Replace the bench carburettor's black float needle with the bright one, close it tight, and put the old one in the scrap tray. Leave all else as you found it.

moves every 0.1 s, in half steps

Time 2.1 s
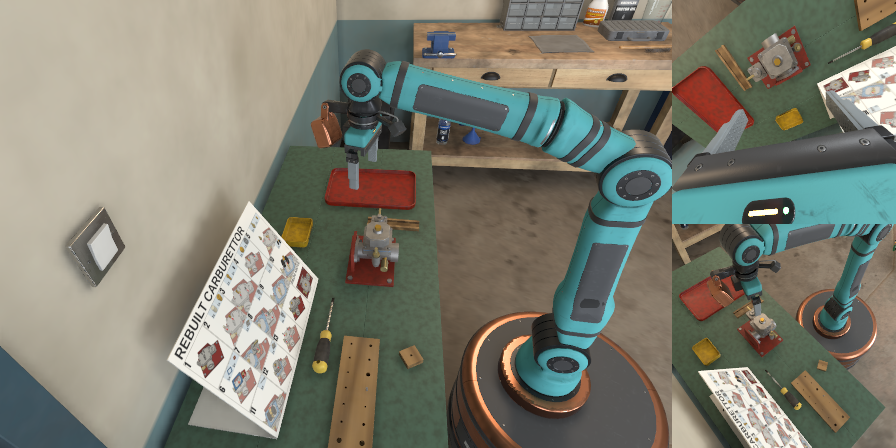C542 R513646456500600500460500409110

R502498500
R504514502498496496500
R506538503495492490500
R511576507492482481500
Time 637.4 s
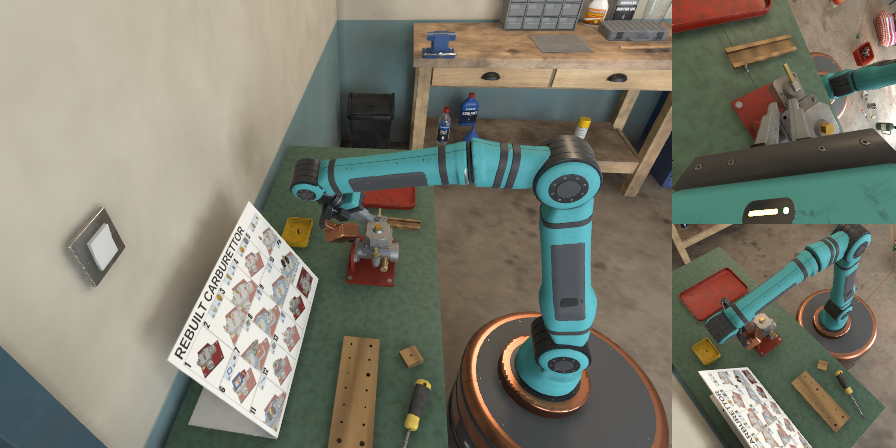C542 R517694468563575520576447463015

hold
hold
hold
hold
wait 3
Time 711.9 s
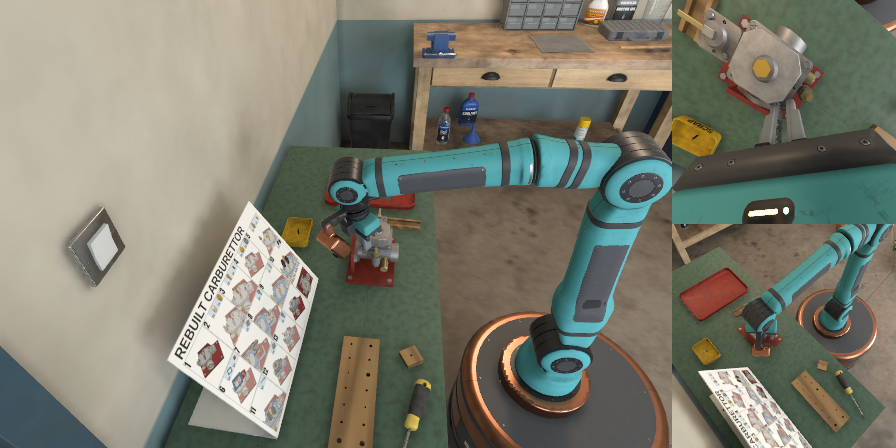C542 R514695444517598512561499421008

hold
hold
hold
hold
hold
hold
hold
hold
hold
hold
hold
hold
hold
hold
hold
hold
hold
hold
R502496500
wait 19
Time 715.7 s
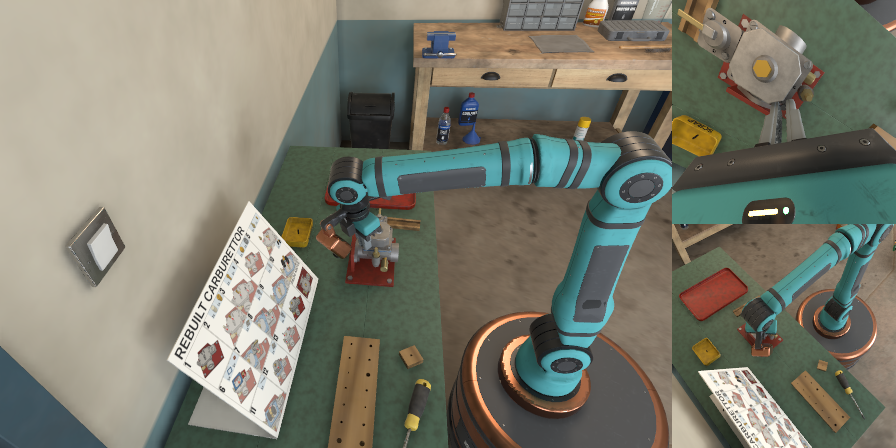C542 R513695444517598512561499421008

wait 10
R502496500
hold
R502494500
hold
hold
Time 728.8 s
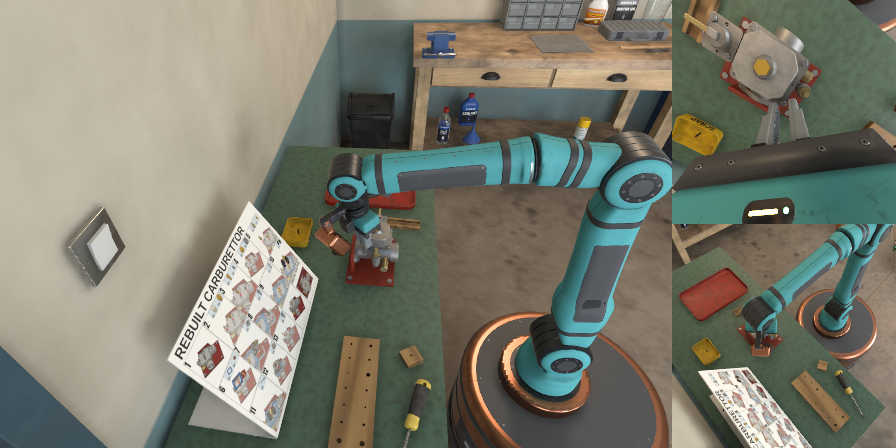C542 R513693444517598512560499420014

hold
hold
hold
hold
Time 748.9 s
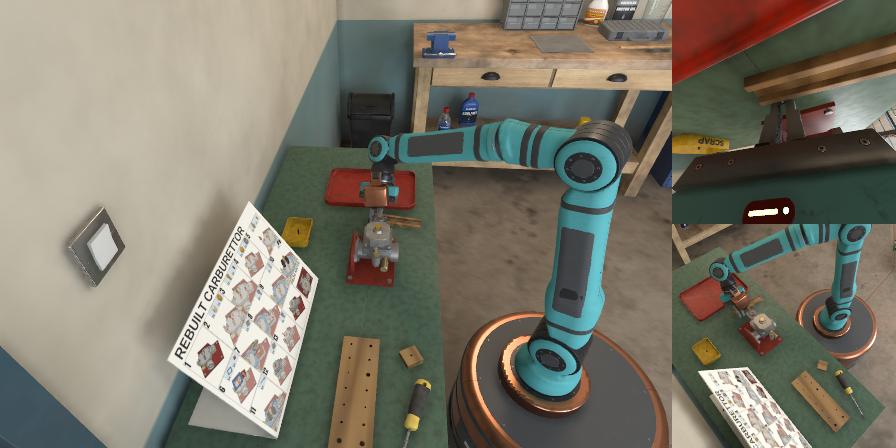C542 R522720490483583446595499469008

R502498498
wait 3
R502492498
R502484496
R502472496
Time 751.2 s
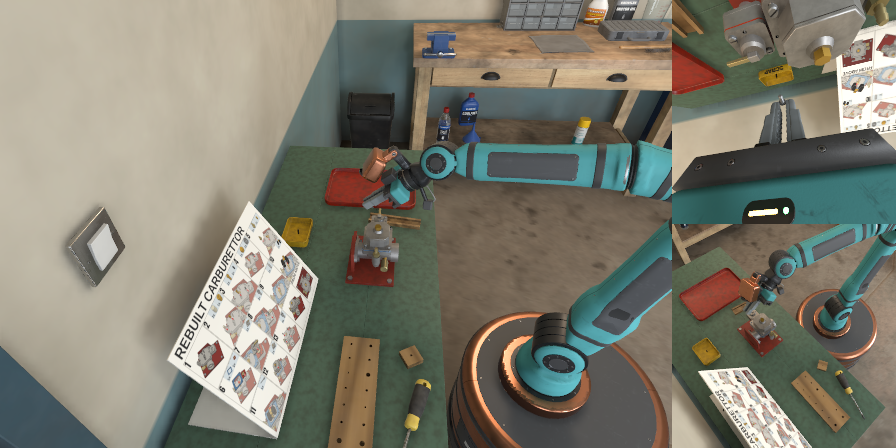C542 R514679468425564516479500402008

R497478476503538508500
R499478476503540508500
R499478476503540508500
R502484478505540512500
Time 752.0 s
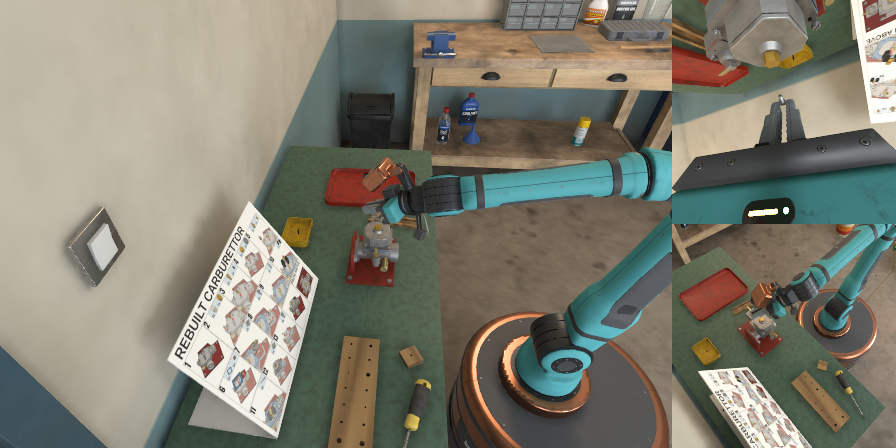C542 R515677459431552551440500420008

R507524491507506513500
R506516497
R504504500502500502500
hold
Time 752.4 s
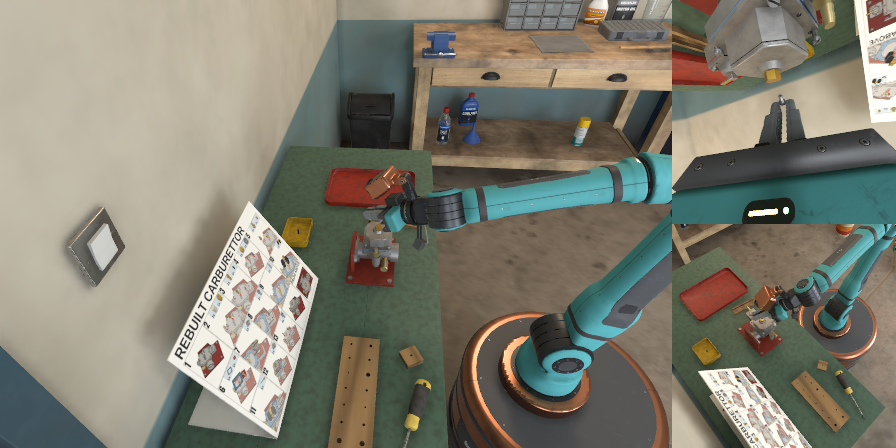C542 R515679459430547554439500421008

hold
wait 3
R504498502
hold
hold
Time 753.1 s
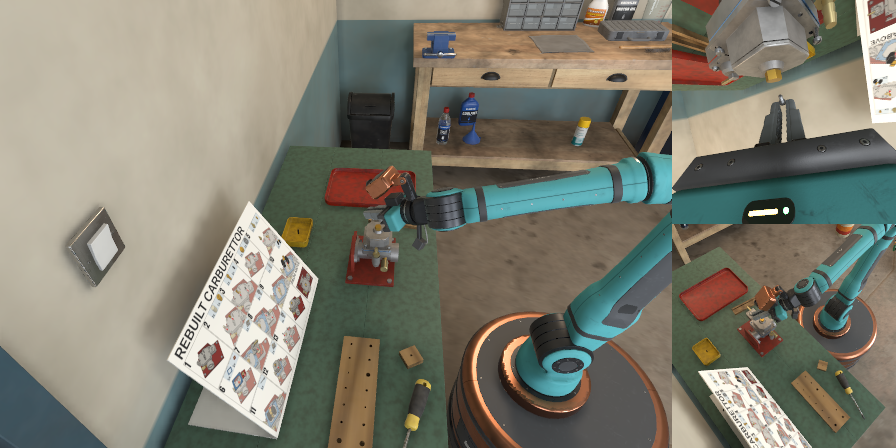C542 R515680459430547554439500421008

hold
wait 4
R504504500505500506500
R506510497507500511500
R508520495511500513500
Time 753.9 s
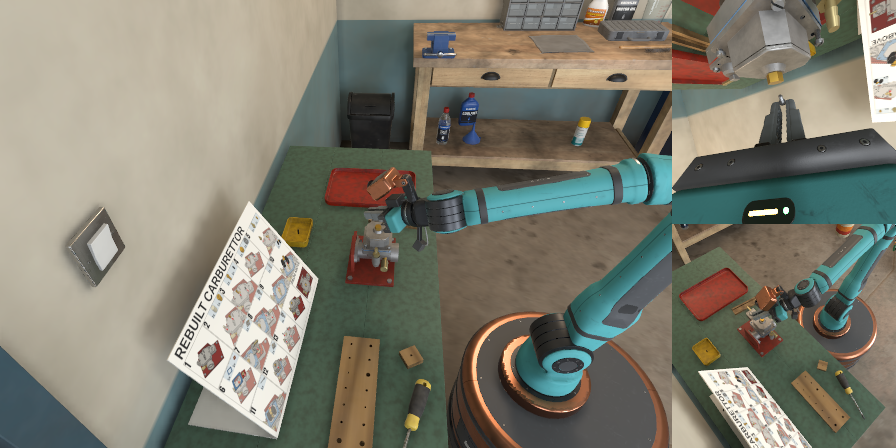C542 R516681459429544555439500421008

R507520493509500513500
R507516493
R509506493
R509498493
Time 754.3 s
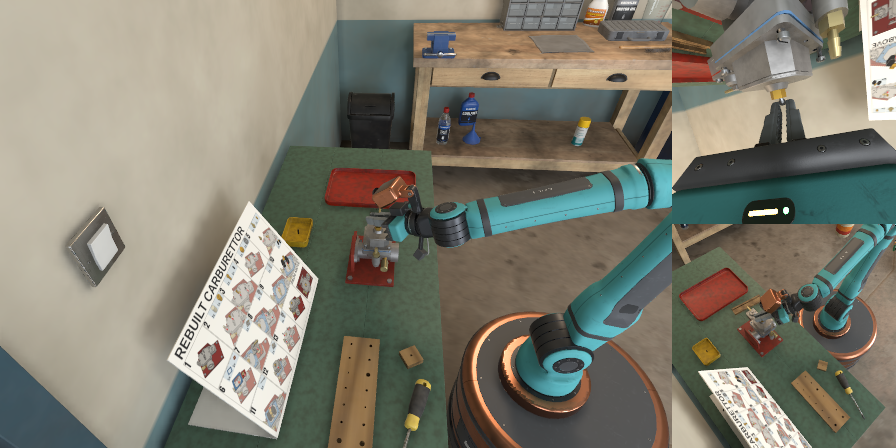C542 R517684458427538557439500421008

R509494493
R511494493
R513494491
R513496491
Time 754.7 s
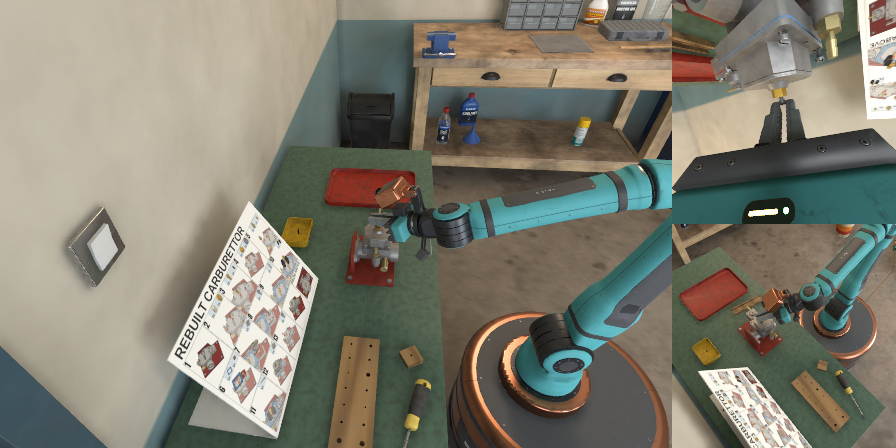C542 R518683457427538557439500421008

R509498493498500496500
R506500497488500485500
R502500500479500474500
R500500502472500467500
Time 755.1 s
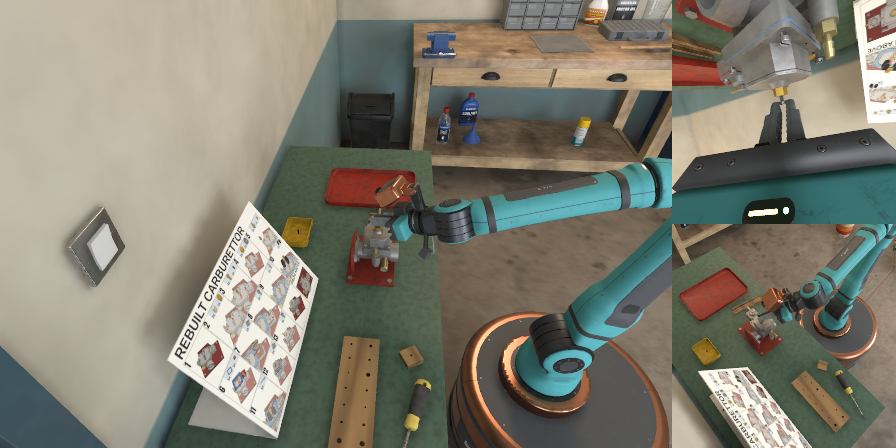C542 R519683457430546555439500421008

R500500500472500463500
R500502500472500461500
R500502498470500461500
R500502498470500463500
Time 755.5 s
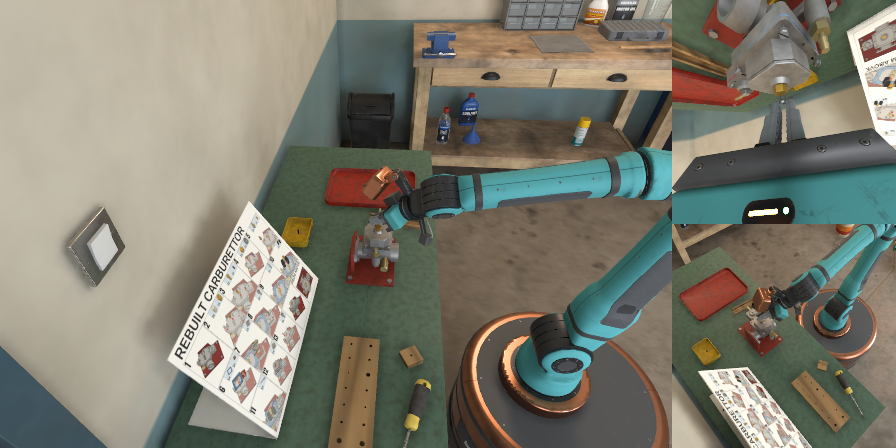C542 R519684457443569545439500421008

R500500498470500463500
R502500498470500463500
R502500500470500463500
R502500500472500463500
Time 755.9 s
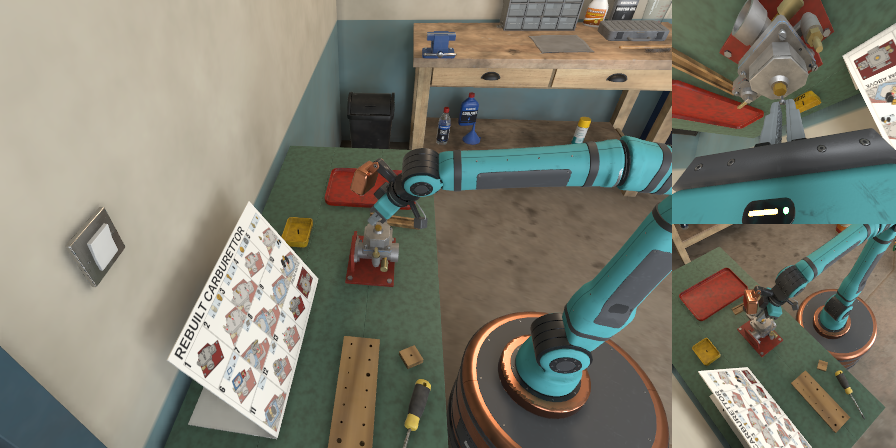C542 R519684457461587530439500421008

R502500500472500463500
R502502500472500463500
R502502500470500463500
R502500500470500463500
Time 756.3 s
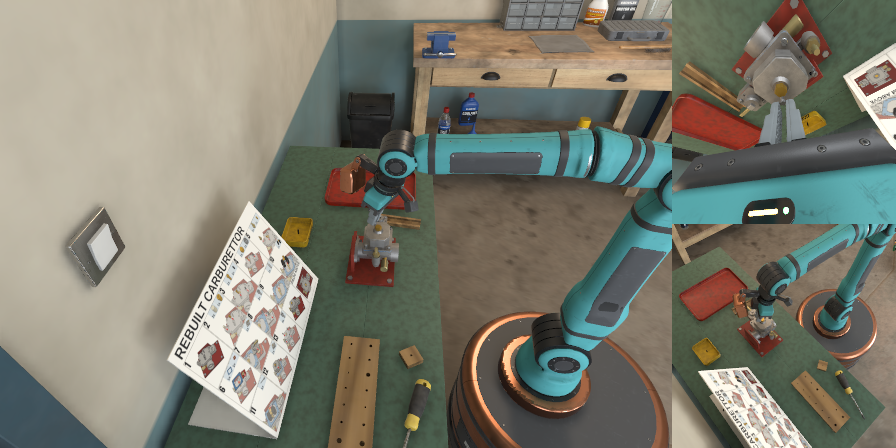C542 R519685457481597514439500421008

R502500500470500461500
R502500500472500461500
R502502500472500463500
R502500500474500467500
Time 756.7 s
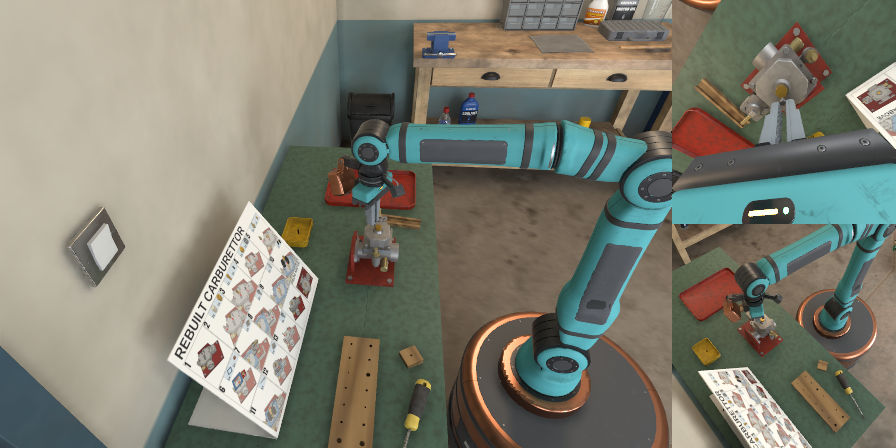C542 R519685457504600497439500421008

R500498500479500472500
R496496502
R494496505495500492500
hold
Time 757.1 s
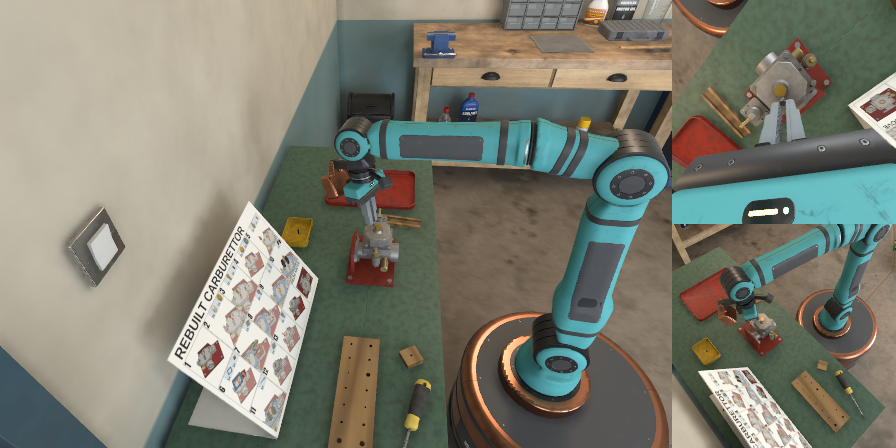C542 R518685457516598488439500421008

R500496502
hold
hold
hold
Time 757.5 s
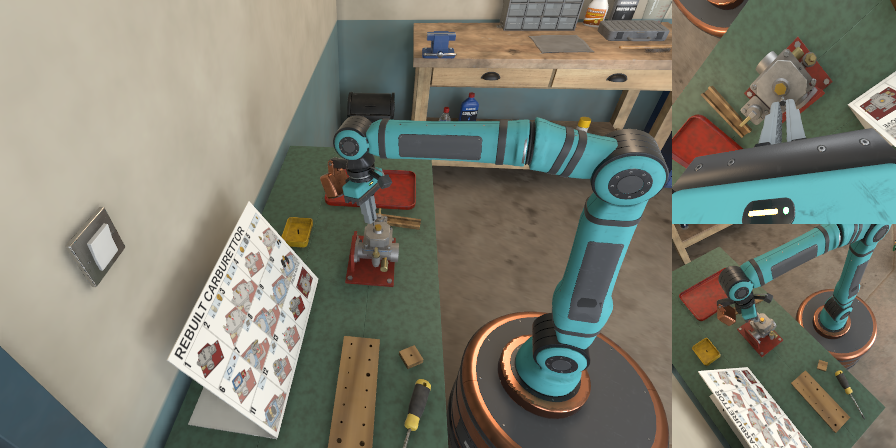C542 R518685457516598487439500421008

hold
hold
hold
hold
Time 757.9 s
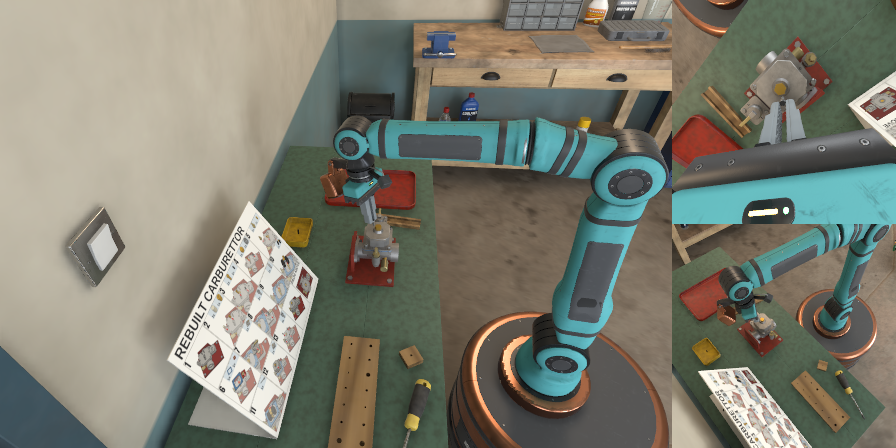C542 R518685457516598487439500421008

hold
hold
hold
hold
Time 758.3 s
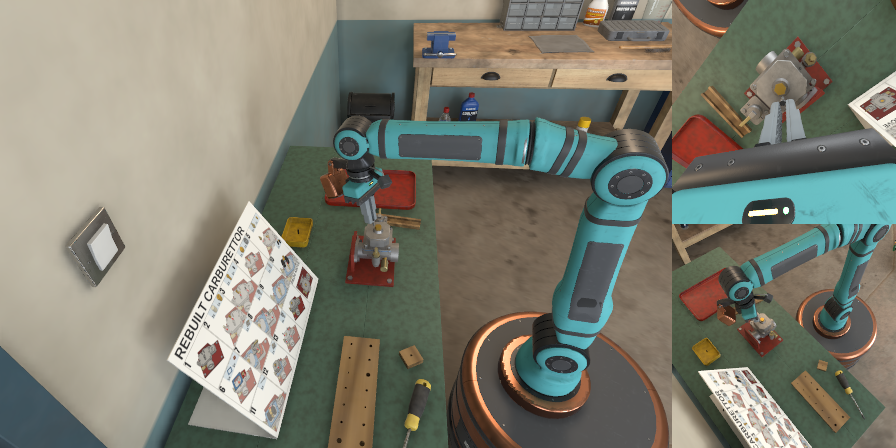C542 R518685457516598488439500421008

hold
hold
hold
hold
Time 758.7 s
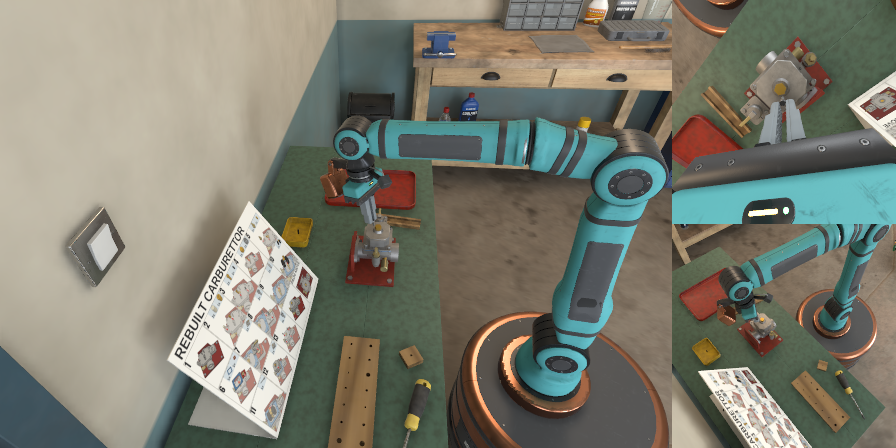C542 R518685457516598488439500421008

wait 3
R506500497
R510502495
R509502493
R508500495
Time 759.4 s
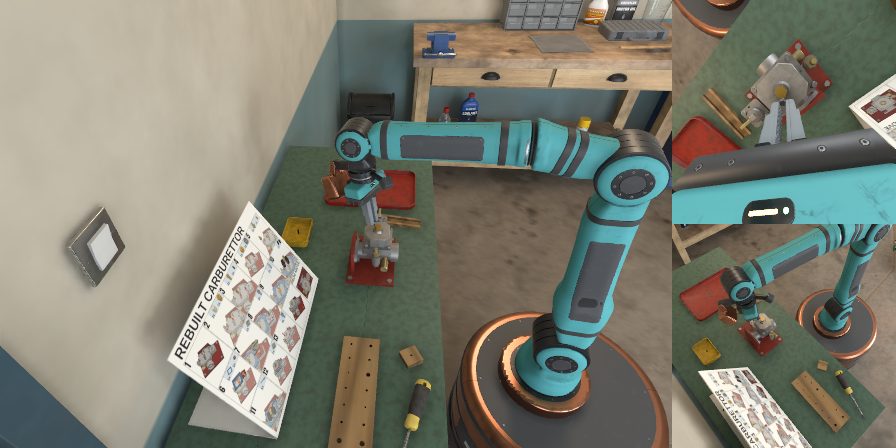C542 R519686457516598488439500421008

hold
hold
hold
hold
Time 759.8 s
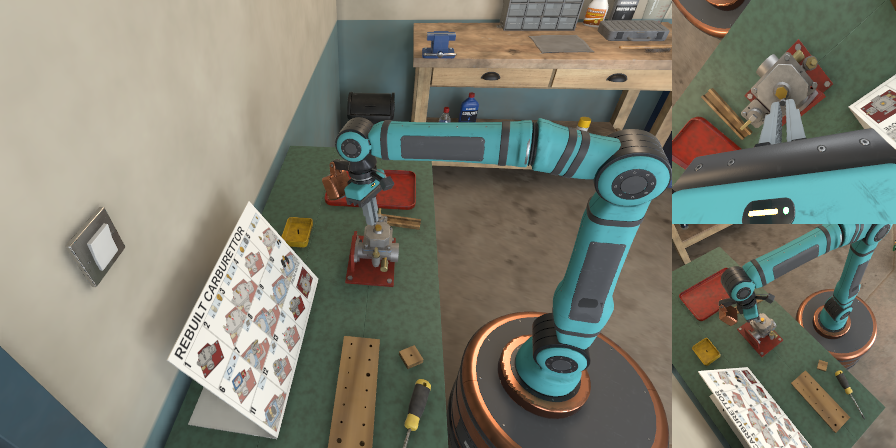C542 R519686456516598488439500421008

hold
hold
R496496504500502500500
R489494513500506500500
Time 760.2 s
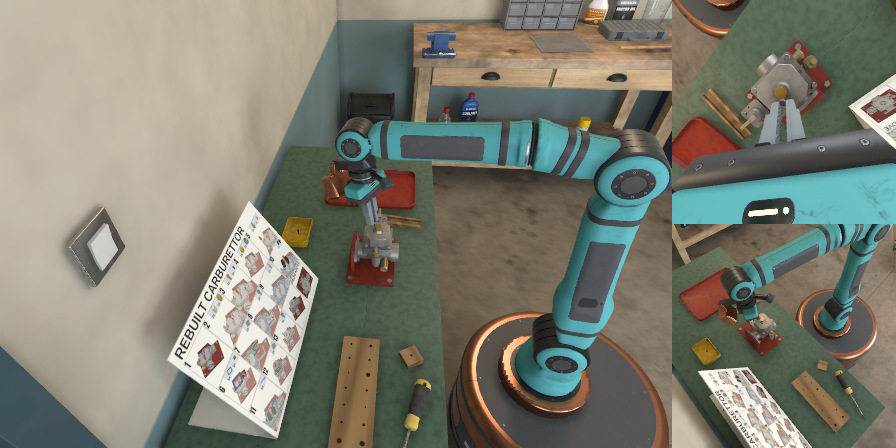C542 R518685457516598487438500421008

R485496530500522500500
R482502542498536500500
R487512544500540500500
R490518535500534500500
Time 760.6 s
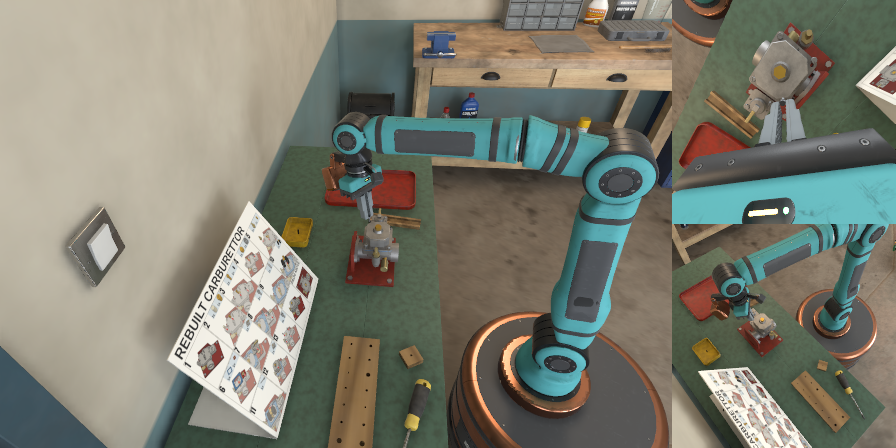C542 R515686464514598484424500435008

R494524521500520500500
R499526508
R500518502
hold
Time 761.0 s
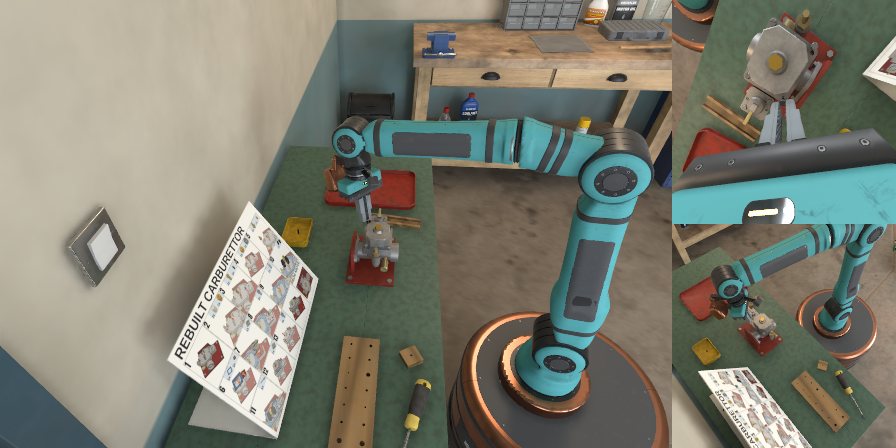C542 R515691465513598483420500439008

R502500500
hold
hold
hold
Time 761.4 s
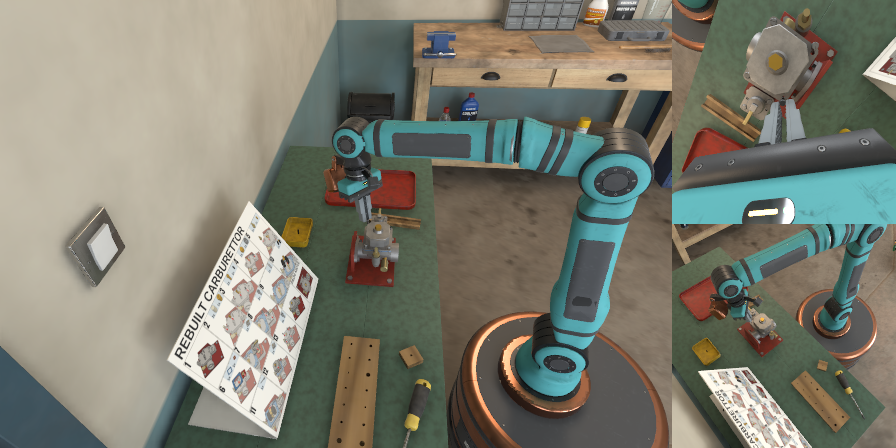C542 R515691465513598483421500439008

hold
hold
hold
hold
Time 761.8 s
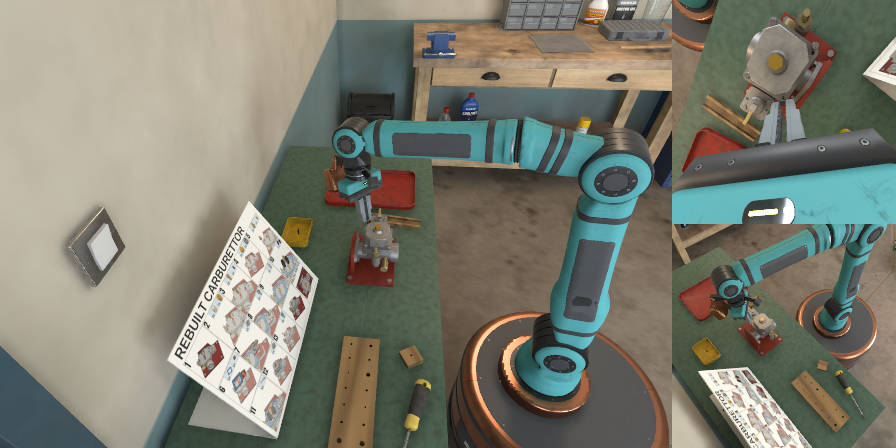C542 R515691465513598483421500439008

hold
hold
hold
hold
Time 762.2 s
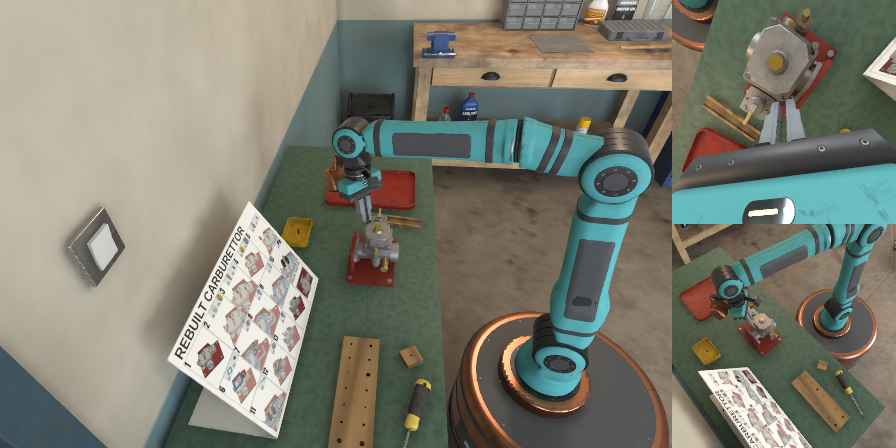C542 R515691465513598483421500439008

hold
hold
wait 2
R502502500502500502500
R502506500
